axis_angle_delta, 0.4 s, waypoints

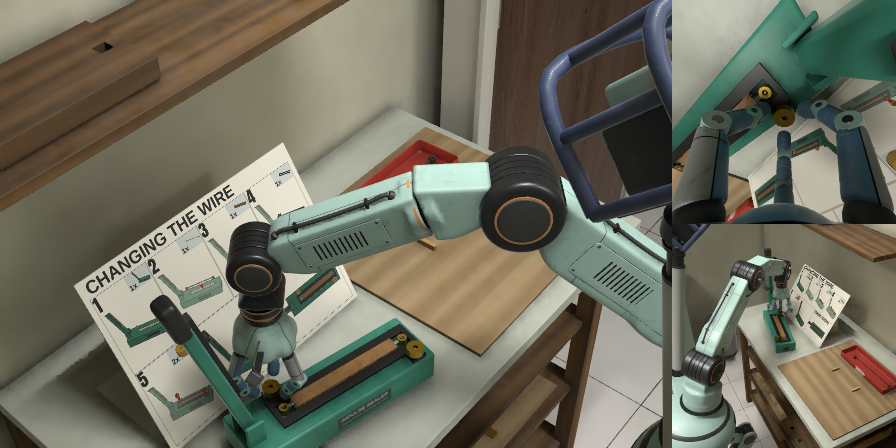R 464 370 91, 0 2 -100, 99 11 0, 36, tips 0 -26 147, 23 13 146, -23 13 146. Base. Camera -242 953 1214, 51 -54 -67, -75 -66 -4

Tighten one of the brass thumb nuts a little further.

position: -2.7 -4.5 3.4; rotation: 0.01 -0.01 1.00 11.9; gripper: 3.7; thumb: 0.0 0.0 0.0; index: 0.0 0.0 0.0; middle: 0.0 0.0 0.0
base: 0.0 0.0 0.0
